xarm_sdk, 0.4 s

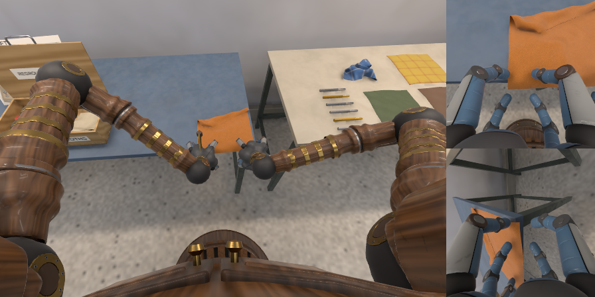R 561 -161 4, 67 -1 -74, -52 71 -47, 67, tips 0 -43 179, 43 0 179, 0 43 178, -43 0 179. L 559 56 2, 67 -1 -75, 52 -71 47, 70, tips 0 45 179, 44 0 179, 0 -45 179, -45 0 179. Base. Camera 104 -6 793, 51 -3 -86, -7 -100 0
right.set_servo_cartesian([560.8, -160.7, 4.1, -147.5, 28.4, -127.2])
right.set_gripper_position(289)
right.move_thumb(0.0, -42.9, 178.6)
right.move_index(43.1, 0.0, 178.5)
right.move_middle(-0.2, 43.2, 178.5)
right.move_ring(-42.7, 0.0, 178.6)
left.set_servo_cartesian([559.2, 55.7, 1.8, 147.6, -28.1, 52.7])
left.set_gripper_position(303)
left.move_thumb(0.0, 44.6, 179.1)
left.move_index(44.3, -0.4, 178.8)
left.move_middle(-0.1, -44.6, 179.0)
left.move_ring(-44.6, -0.1, 178.9)
base.move(0.0, 0.0, 0.0)

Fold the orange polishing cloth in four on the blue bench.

right.set_servo_cartesian([569.0, -155.0, -1.3, -147.5, 28.4, -127.2])
right.move_thumb(0.0, -43.0, 178.6)
right.move_index(43.2, 0.0, 178.5)
right.move_middle(-0.2, 43.2, 178.4)
right.move_ring(-42.3, 0.0, 178.6)
left.set_servo_cartesian([559.2, 55.6, 1.8, 147.6, -28.1, 52.7])
left.set_gripper_position(301)
left.move_thumb(0.0, 44.3, 179.1)
left.move_middle(0.0, -44.3, 179.0)
left.move_ring(-44.4, -0.1, 178.8)
base.move(0.2, 0.0, 0.0)
